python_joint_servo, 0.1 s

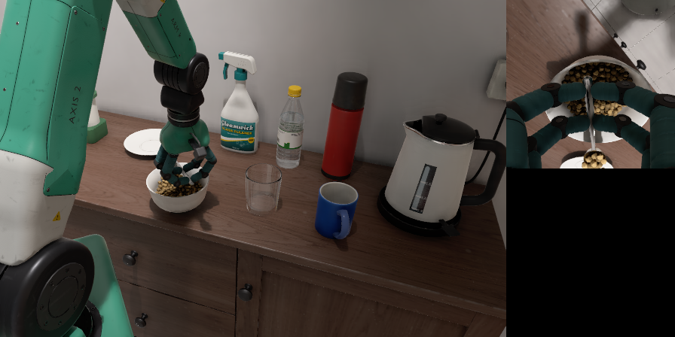R joints -44 24 121 9 29 -147, 349 308 87, 2 12 -99, -100 -6 -3, 3, tips 18 -11 131, 18 8 130, -18 9 130, -18 -9 130. Torso joints 735. Camera 139 -381 579, 40 74 -54, 89 -45 4
arm.servo_j([-0.772, 0.427, 2.110, 0.155, 0.507, -2.564])
arm.gripper.move(0.003)
arm.move_thumb(0.018, -0.011, 0.131)
arm.move_index(0.018, 0.008, 0.130)
arm.move_middle(-0.018, 0.009, 0.130)
arm.move_ring(-0.018, -0.009, 0.130)
torso.move(0.735)

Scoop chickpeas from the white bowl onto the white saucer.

arm.servo_j([-0.817, 0.487, 1.988, 0.142, 0.571, -2.574])
arm.gripper.move(0.000)
arm.move_thumb(0.018, -0.009, 0.129)
arm.move_index(0.018, 0.003, 0.127)
arm.move_middle(-0.018, 0.005, 0.128)
arm.move_ring(-0.018, -0.005, 0.128)
